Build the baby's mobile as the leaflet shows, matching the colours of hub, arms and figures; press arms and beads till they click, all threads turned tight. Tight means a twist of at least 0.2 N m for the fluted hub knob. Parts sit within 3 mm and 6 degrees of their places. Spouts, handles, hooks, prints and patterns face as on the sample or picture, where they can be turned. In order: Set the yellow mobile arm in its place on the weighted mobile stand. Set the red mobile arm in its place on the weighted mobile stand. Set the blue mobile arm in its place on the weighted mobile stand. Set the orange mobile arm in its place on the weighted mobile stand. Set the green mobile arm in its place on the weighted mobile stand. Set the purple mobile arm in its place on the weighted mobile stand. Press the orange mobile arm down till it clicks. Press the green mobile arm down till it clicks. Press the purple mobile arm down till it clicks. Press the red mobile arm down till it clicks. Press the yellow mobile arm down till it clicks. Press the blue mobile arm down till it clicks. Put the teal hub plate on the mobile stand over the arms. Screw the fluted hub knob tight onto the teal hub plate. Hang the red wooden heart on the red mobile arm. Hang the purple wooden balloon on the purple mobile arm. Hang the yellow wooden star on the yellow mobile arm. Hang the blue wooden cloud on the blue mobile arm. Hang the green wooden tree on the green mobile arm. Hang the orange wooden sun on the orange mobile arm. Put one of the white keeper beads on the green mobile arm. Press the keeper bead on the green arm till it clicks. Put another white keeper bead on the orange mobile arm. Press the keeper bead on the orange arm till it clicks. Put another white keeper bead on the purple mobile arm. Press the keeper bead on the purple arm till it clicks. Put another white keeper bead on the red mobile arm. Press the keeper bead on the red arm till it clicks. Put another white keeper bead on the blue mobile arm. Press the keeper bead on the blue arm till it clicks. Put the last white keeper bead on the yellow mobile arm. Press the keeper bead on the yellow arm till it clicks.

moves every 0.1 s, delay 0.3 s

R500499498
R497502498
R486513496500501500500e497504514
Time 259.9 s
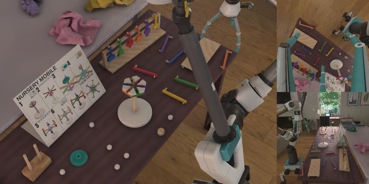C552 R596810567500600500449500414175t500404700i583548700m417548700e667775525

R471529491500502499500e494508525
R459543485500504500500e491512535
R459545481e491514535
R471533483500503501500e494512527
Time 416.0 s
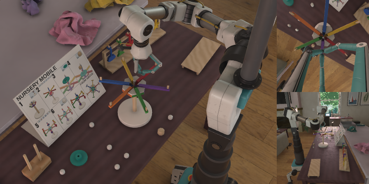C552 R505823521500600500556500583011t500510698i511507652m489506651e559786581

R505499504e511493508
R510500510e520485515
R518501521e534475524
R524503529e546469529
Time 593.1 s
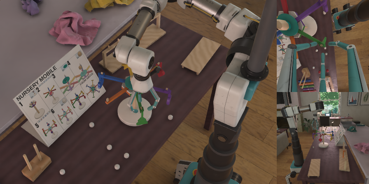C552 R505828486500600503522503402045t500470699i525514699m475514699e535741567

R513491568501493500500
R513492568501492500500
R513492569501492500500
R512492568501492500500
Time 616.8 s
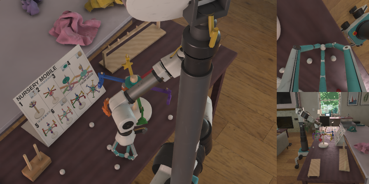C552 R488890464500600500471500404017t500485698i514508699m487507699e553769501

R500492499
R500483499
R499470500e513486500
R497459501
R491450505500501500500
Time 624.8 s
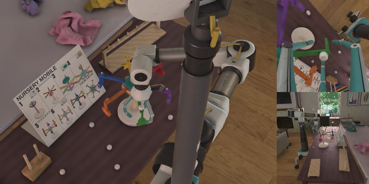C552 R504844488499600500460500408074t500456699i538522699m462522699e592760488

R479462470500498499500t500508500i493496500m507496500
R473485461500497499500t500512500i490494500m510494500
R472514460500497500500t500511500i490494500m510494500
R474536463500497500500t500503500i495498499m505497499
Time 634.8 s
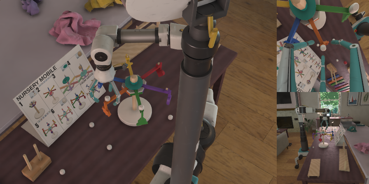C552 R469832500500600500477500403070t500458700i536520700m464521700e558752500

R501509498
R501520498
R501532499
R500543499
R500553498e494513501
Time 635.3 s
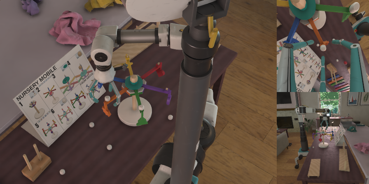C552 R469833500500600500477500403075t500456700i538522700m462522699e558752500

R500556498e492513501
R501554498e490513501
R501546499e491511501
R500536499
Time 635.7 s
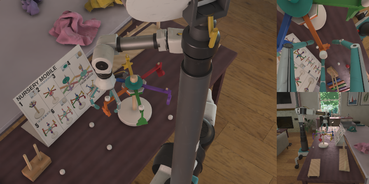C552 R469847500500600500477500403075t500456700i538522700m462522699e556756501

R501527499
R502522499
R503518500
R505518502
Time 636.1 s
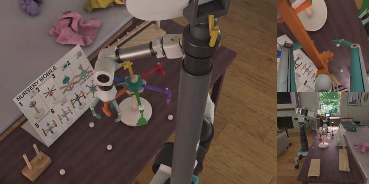C552 R469864500500600500477500403075t500456700i538522700m462522699e552759501

R506519503
hold
hold
hold
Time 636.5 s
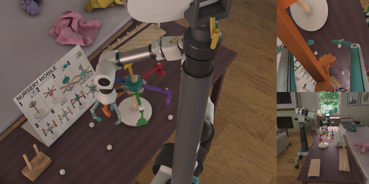C552 R469868500499600501477500403075t500456700i538522700m462522699e551761501

hold
hold
hold
hold
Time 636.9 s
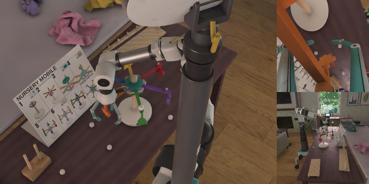C552 R469868500500600502477501403075t500456700i538522700m462522699e551761501

hold
hold
R504511499
R502503497498500500500
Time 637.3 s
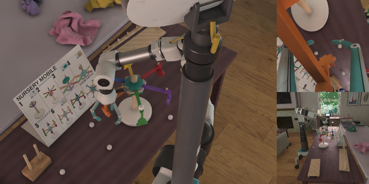C552 R469868500500600502477502403075t500456700i538522700m462522699e551761501

R501493497
R501479497
R501461498
R500444497
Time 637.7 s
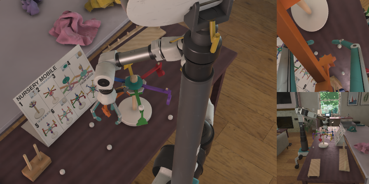C552 R469868500500600501477501403075t500456700i538522700m462522699e551761501

R501433497
R501430497e513482499
R500429498e510482498
R502431495t500503500i497498500m502499500e508483498
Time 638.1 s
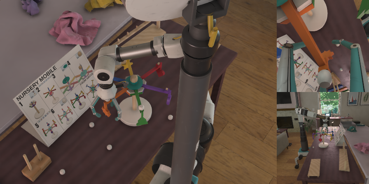C552 R469860500500600500477500403075t500456700i538522700m462522699e555758501

R510443484500502499500t500509500i493496500m507496500e513487497
R519457471500505499500t500512500i489494500m510494500
R528479458500508499500t500512500i489494500m510494500
R531497450500510500500t500504499i495497499m505497499
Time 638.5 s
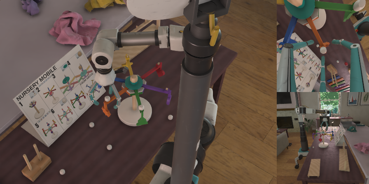C552 R469834500499600500477500403074t500457700i538522700m462522699e558752500

R522522454500512500500t500519495i477487493m522487494
R508542462499513500500t500503500i498499500m503498500
R494556475499512499500t500510498i487492497m512493497
R485562483499511500500t500492502i510505503m491505503
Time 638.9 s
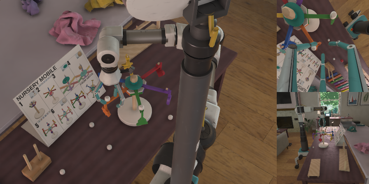C552 R477824488499600501470500405048t500470699i526515700m473516699e565751499

R481565489500511500500e471511506
R480565491500511500500t500493502e466511505
R480565491500510500500i503502501
R481564492500509501500
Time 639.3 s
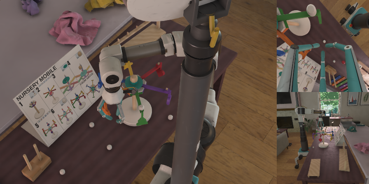C552 R477841478500600500456500410024t500479697i515508697m484509697e561755500

R486560493500507501500
R491552495500505501500
R495539497
R498528498
